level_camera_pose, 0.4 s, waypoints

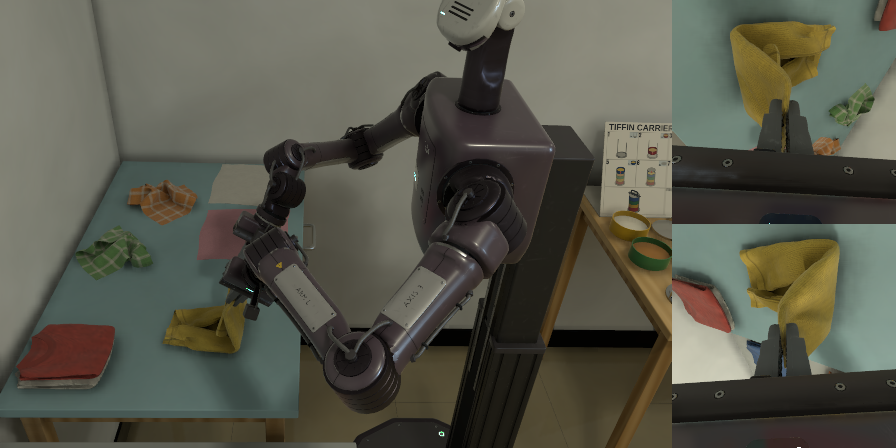R -178 861 1052, -48 81 -32, 87 50 -3, 4. L -176 862 957, -46 81 36, -87 -50 3, 4. Base. Camera 1868, 2 57 82, 100 -4 0
R456715513452581468587550497004 L456715489454581536413450503004 B500500500

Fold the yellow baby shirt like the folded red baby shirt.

R451717513459585467591542496000 L451717489462585536409458504000
